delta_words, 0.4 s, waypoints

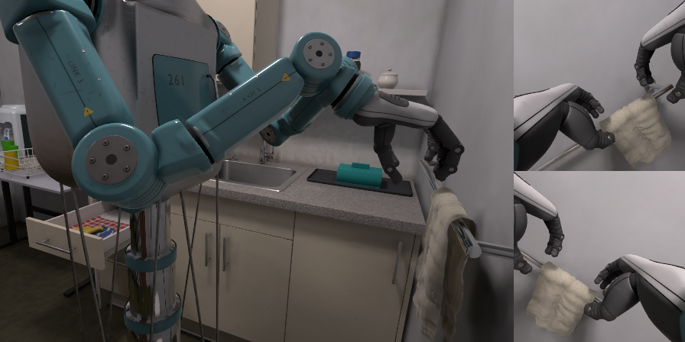R 244 104 452, 38 92 11, 88 -32 -36, 42, tips 15 19 124, 21 76 125, 4 75 125. L 290 104 568, 21 92 -34, -88 33 35, 42, tips 15 -19 124, 21 -75 125, 4 -75 125. Base. Camera 706, 1 25 97, 100 -5 0

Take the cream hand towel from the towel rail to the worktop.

R right 42 down 10 near 11 tipaway 1 tipleft 3 close 1t500500500i500500500m500500500 L right 40 down 11 near 14 tipaway 1 tipleft 3 open 1t500500500i500500500m500500500 B500500500
